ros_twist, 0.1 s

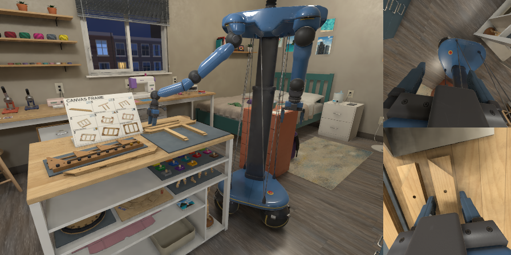R 370 -740 16, 18 -10 -98, -49 -87 0, 55. L 236 205 115, 0 0 -100, 0 -100 0, 94. Base. Camera 1578 124 472, -87 -38 -31, -40 92 -1

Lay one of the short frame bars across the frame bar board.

right_twist: {linear: {x: 0.000, y: 0.000, z: 0.000}, angular: {x: 0.00, y: 0.00, z: 0.00}}
right_gripper: {position: 0.015}
left_twist: {linear: {x: 0.000, y: 0.000, z: 0.000}, angular: {x: 0.00, y: 0.00, z: 0.00}}
left_gripper: {position: 0.094}
cmd_vel: {linear: {x: 0.000, y: 0.000}, angular: {z: 0.00}}
